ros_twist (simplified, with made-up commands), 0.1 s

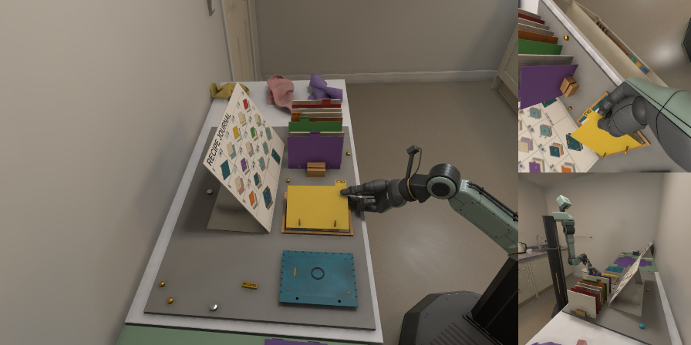R 319 -481 69, 75 -66 -8, -31 -24 -92, 0, tips 19 50 148, 30 65 150, 8 64 149, -13 45 71. Base. Camera 875 8 817, -36 -65 -67, -83 55 -8

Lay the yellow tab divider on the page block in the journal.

twist: {linear: {x: 0.006, y: 0.001, z: 0.004}, angular: {x: -0.08, y: 0.06, z: 0.04}}
gripper: {position: 0.000}
thumb: {thumb_x: 0.000, thumb_y: 0.000, thumb_z: 0.000}
index: {index_x: 0.000, index_y: 0.000, index_z: 0.000}
middle: {middle_x: 0.000, middle_y: 0.000, middle_z: 0.000}
ring: {ring_x: 0.000, ring_y: 0.000, ring_z: 0.000}
cmd_vel: {linear: {x: 0.000, y: 0.000}, angular: {z: 0.00}}
